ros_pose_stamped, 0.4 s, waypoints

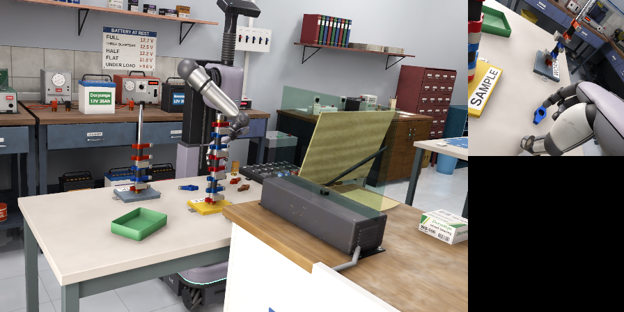R 475 -306 123, 25 -11 -96, -38 -92 1, 32, tips 12 9 104, 13 70 106, 5 37 62, -8 34 56. Base. Camera 1793 -1226 586, -77 58 -26, 58 81 10
pose: {position: {x: 0.4749, y: -0.3059, z: 0.1225}, orientation: {x: 0.971, y: -0.193, z: 0.136, w: 0.031}}
gripper: {position: 0.0322}
thumb: {thumb_x: 0.0123, thumb_y: 0.0086, thumb_z: 0.1042}
index: {index_x: 0.0129, index_y: 0.0702, index_z: 0.1055}
middle: {middle_x: 0.0053, middle_y: 0.0366, middle_z: 0.0621}
ring: {ring_x: -0.0079, ring_y: 0.0336, ring_z: 0.0558}
base: {forward: 0.0000, left: 0.0000, turn_left: 0.000}

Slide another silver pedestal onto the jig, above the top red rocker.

pose: {position: {x: 0.4830, y: -0.2878, z: 0.1156}, orientation: {x: 0.972, y: -0.189, z: 0.136, w: 0.026}}
gripper: {position: 0.0325}
thumb: {thumb_x: 0.0125, thumb_y: 0.0080, thumb_z: 0.1042}
index: {index_x: 0.0129, index_y: 0.0704, index_z: 0.1055}
middle: {middle_x: 0.0053, middle_y: 0.0366, middle_z: 0.0622}
ring: {ring_x: -0.0079, ring_y: 0.0336, ring_z: 0.0559}
base: {forward: 0.0001, left: -0.0001, turn_left: 0.000}
